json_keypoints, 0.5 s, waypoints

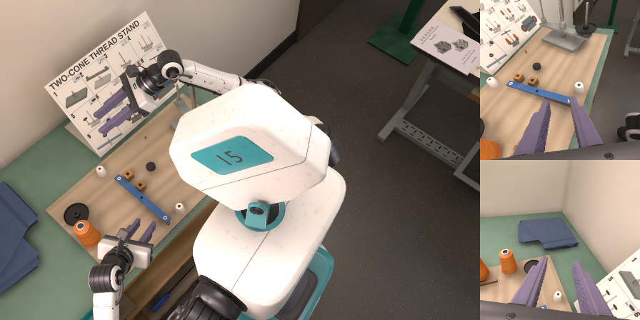R 607 -56 301, 47 70 -54, 83 -55 0, 44. L 377 84 144, 28 -70 -65, -93 -37 0, 34. Base. Camera -78 318 1334, 25 -41 -88, -84 -54 1
{"right": {"points": [550.8, -140.2, 365.0, 580.4, -38.2, 300.6, 633.5, -73.5, 300.7]}, "left": {"points": [344.2, 168.9, 222.7, 352.2, 74.6, 144.2, 402.3, 94.3, 144.1]}, "base": [0.0, 0.0, 0.000]}

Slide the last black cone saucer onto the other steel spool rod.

{"right": {"points": [553.0, -3.9, 237.4, 585.2, 97.4, 173.3, 637.4, 60.9, 173.6]}, "left": {"points": [344.2, 169.0, 222.4, 352.2, 74.7, 143.9, 402.3, 94.4, 143.8]}, "base": [0.1, 0.1, 0.000]}
